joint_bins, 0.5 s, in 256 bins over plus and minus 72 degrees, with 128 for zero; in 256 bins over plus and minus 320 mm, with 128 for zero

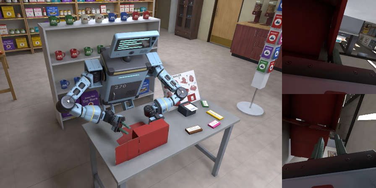R joints 104 50 -123 128 -47 -72 1, 508 -151 154, 94 34 0, -16 42 89, 30. L joints 86 30 -103 115 -29 -97 -77, 536 119 102, 98 12 -14, -12 99 0, 9. Torso joints 390. Base. Camera 1467 -546 1014, -78 39 -49, 43 90 4

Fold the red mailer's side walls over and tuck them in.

139 159 130 114 95 191 114 69 128 128 128 128 128 128 128 0 128 128 128 128
